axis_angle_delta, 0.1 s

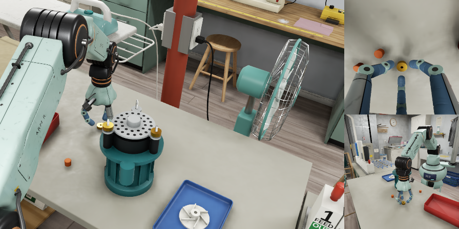R 616 -48 30, 1 0 -100, 71 71 1, 38, tips 0 -27 147, 24 14 147, -24 13 147. Base. Camera -286 -227 733, 82 -4 -58, 4 -99 13

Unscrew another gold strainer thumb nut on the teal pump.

position: -0.2 -0.1 3.8; rotation: 0.02 0.00 -1.00 13.6; gripper: 3.8; thumb: 0.0 0.0 0.0; index: 0.1 0.0 0.0; middle: 0.0 0.0 0.0
base: 0.0 0.0 0.0
